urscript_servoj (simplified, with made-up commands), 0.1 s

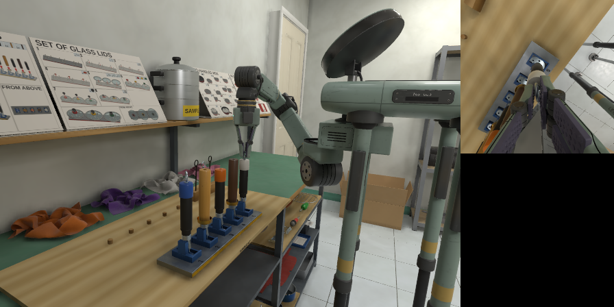R joints 48 122 -48 122 -40 102 149, 453 148 250, 0 0 -100, -83 -55 0, 7. Torso joints 619. Base. Camera 51 986 427, 47 -86 -19, -87 -48 3
servoj([0.8345, 2.1268, -0.8404, 2.1299, -0.7029, 1.7718, 2.5933])
rq_move(240)
set_torso([0.619])
set_base([0.000, 0.000, 0.0000])

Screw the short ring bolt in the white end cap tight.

servoj([0.8707, 2.1604, -0.8486, 2.1297, -0.6855, 1.7420, 2.8960])
rq_move(237)
set_base([0.000, 0.000, -0.0001])
